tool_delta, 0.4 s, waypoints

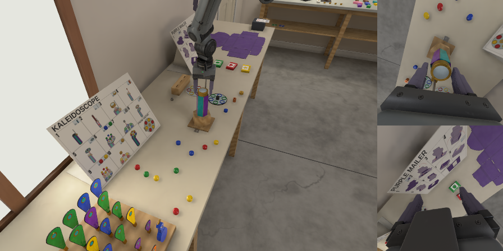R 80 407 1536, -11 98 15, 84 1 55, 94. L 63 582 883, 0 100 0, -99 0 14, 58. Base. Camera 778, 0 67 74, 100 1 0

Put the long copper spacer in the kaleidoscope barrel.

R500500500 L497501492500500500500 B500500500
